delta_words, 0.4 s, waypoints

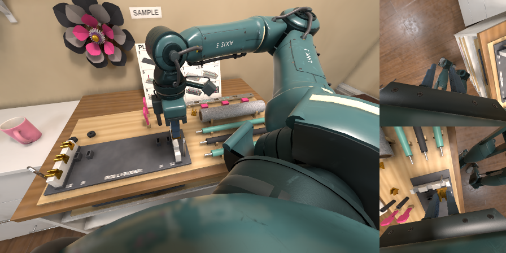R -41 283 269, 0 100 1, 23 1 -97, 18. L -447 244 -102, 0 100 0, 42 0 91, 32. Base. Head -45 45. Camera 1295, 0 71 71, 100 0 0

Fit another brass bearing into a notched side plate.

R left 2 down 46 near 3 ccw 1 close 18 L right 0 B500500500 E501500
